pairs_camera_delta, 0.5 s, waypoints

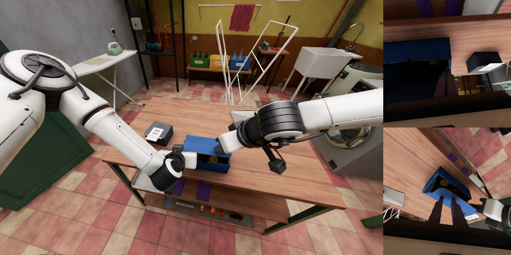R 108 75 470, -19 33 92, -92 26 -29, 24. L -29 89 572, 13 -11 99, -99 -6 12, 2. Base. Head 6 43. Camera 1366, 0 -73 -68

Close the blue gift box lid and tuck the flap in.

R: position x=+4 y=-21 z=+2 rotation rx=-0.7 ry=+0.3 rz=-0.3 grip=+1 | L: position x=+0 y=+0 z=+0 rotation rx=-1.5 ry=-0.4 rz=-0.2 grip=+1 | base forward=+0 left=+0 turn_left=+0.0 | head pan=-0.1 tilt=+0.0
